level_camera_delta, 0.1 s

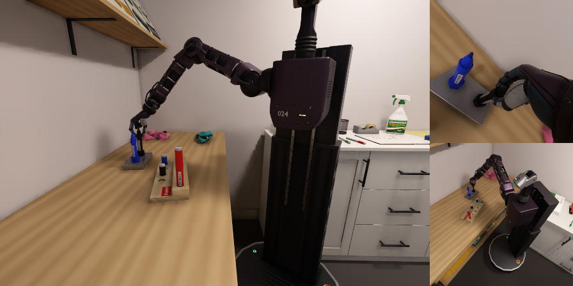R -357 220 931, 0 100 -1, -99 0 -11, 18, tips 13 24 104, 20 55 105, 6 55 104, -8 33 49, -18 33 44. Base. Camera 1146, 0 27 96, 100 0 0

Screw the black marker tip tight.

R500500501501553500485t502510498i499494498m500497498r500501498l500501499 B500500500
